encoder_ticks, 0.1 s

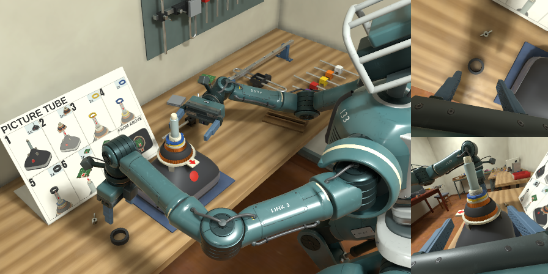R joints 49 11 -39 77 -74 58 -61, 535 91 927, 2 99 -11, 100 -2 0, 106. L joints 81 52 -70 71 -102 93 12, 572 395 872, 15 0 -99, -7 -100 -1, 69. Torso joints 272. Base. Camera -1 1006 1759, 36 -69 -63, -89 -46 -1
2610,2175,1602,2922,1209,2703,1352,106,2975,2643,1255,2858,890,3103,2189,69,272,0,0,2048

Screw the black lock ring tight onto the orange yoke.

2607,2171,1608,2912,1220,2711,1335,106,2979,2600,1243,2780,881,3130,2253,69,272,0,0,2048
